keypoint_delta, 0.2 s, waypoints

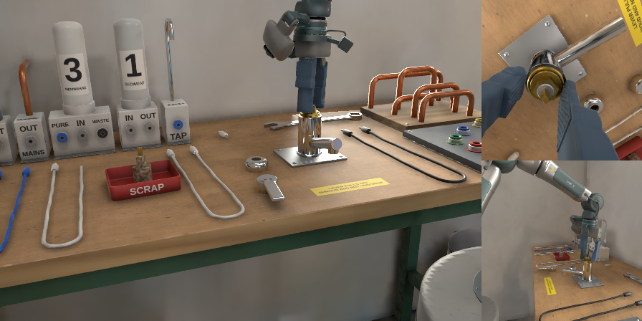R 131 243 964, -6 99 -10, -55 -12 -83, 41. Camera 360, -1 35 94, 100 3 0

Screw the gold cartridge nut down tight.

R502500501486501503540499483
